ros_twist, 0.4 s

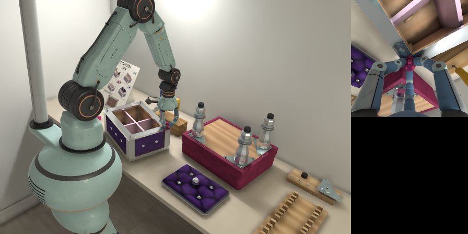R 410 -33 150, -1 -1 -100, 97 23 -1, 19, tips 0 -17 146, 16 8 146, -16 9 146. Base. Camera -496 -825 903, 67 54 -51, 66 -75 6

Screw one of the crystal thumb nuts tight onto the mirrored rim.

twist: {linear: {x: 0.000, y: -0.002, z: 0.000}, angular: {x: -0.01, y: -0.03, z: -1.98}}
gripper: {position: 0.005}
thumb: {thumb_x: 0.000, thumb_y: 0.000, thumb_z: 0.000}
index: {index_x: 0.000, index_y: 0.000, index_z: 0.000}
middle: {middle_x: 0.000, middle_y: 0.000, middle_z: 0.000}
cmd_vel: {linear: {x: 0.000, y: 0.000}, angular: {z: 0.000}}
